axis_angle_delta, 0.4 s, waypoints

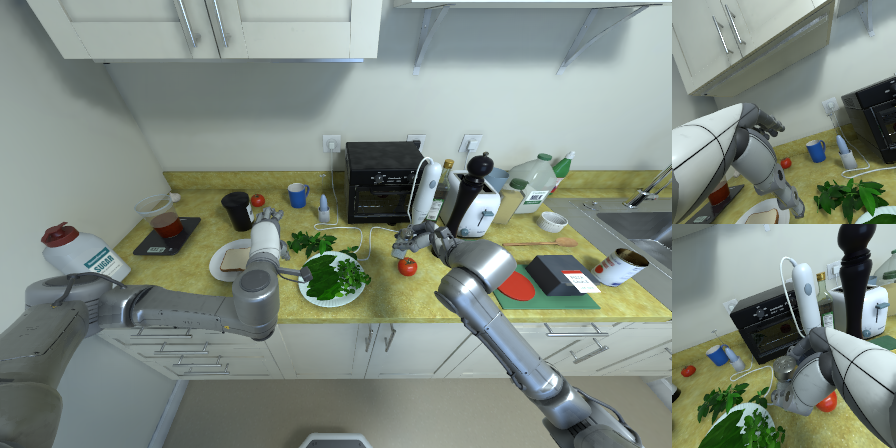R 577 -176 206, 37 69 -62, 88 -47 0, 21, tips 15 29 134, 24 61 135, 6 71 135, -12 72 131. L 576 144 227, 71 -6 -70, -69 -29 -67, 104, tips 9 10 133, 25 -112 135, 6 -113 135, -11 -113 131. Base. Head 0 41. Camera 139 0 653, 75 0 -66, 0 -100 0

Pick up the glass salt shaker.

right position: 1.0 6.0 2.2; rotation: -0.11 0.05 0.99 0.5; gripper: 0.6; thumb: 0.1 2.9 -1.0; index: -0.2 -1.4 -0.6; middle: 0.0 -1.1 -0.4; ring: 0.0 -0.6 -0.2
left position: 0.0 0.1 0.0; rotation: 0.02 -0.10 -0.99 0.1; thumb: 0.0 0.0 0.0; index: 0.0 0.0 0.0; middle: 0.0 0.0 0.0
base: 0.0 0.0 0.0
